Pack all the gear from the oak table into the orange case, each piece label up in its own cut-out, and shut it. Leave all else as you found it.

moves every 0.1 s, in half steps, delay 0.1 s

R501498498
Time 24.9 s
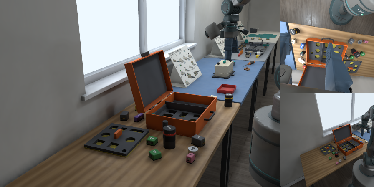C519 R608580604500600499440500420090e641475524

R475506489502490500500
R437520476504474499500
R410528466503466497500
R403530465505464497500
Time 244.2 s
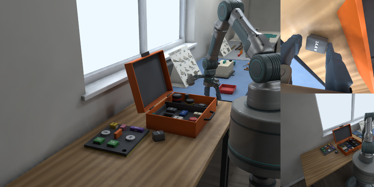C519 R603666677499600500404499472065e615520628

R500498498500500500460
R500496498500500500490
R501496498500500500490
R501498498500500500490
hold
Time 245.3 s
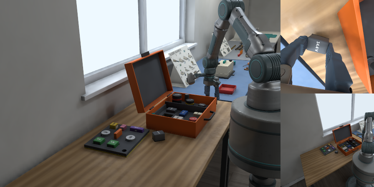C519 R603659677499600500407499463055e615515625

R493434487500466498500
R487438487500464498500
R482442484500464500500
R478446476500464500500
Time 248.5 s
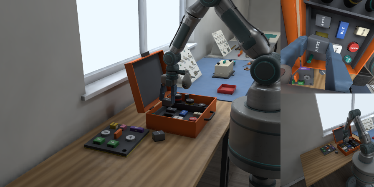C519 R537645620501600500586499449055e580501587

R499508496500494502500
hold
hold
R502496500
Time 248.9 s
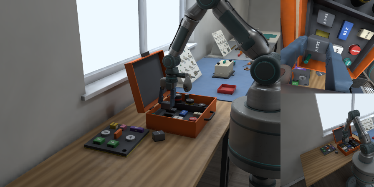C519 R537646619500600500588500452055e579501587

hold
R502496500
R502496501
hold
R502496500
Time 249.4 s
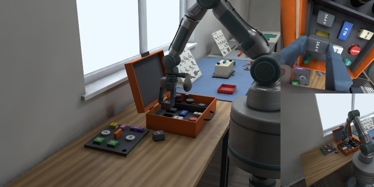C519 R537646620500600500587500452055e579501588

hold
hold
R505524503
R508550508
R506548509
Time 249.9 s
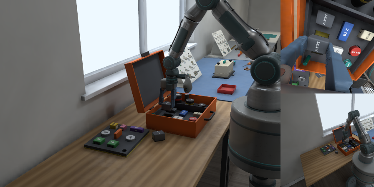C519 R538652620500600500587500452055e577505590

R503530503
R501520498
R501520498
R502526500
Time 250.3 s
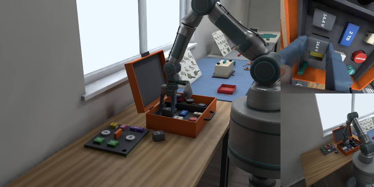C519 R538658621500600500587500452055e574509593

R500530500
R502518500
hold
R501500498500500500500
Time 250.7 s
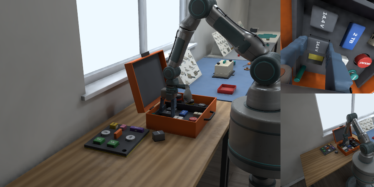C519 R538663621500600500587500452055e572512595

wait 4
R501498498
R501500498
hold
hold
R501500498500500500510
